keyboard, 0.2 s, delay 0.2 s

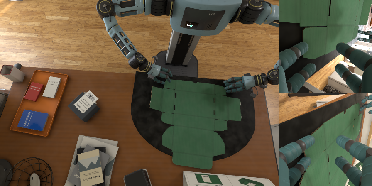R 145 934 427, 80 55 -24, 53 -83 -16, 30, tips 19 -23 131, 19 23 131, -19 23 131, -19 -31 132. L 488 936 378, -83 55 0, -55 -83 0, 39, tips 19 23 131, 19 -33 132, -19 -23 132, -19 23 131. Base. Camera 980, -2 94 34, 100 2 0

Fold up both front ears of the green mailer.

R> d10 r13 s1 k1 l2 ring 0 4 -1 L> a10 r13 w2 j3 x16 index 0 5 -1
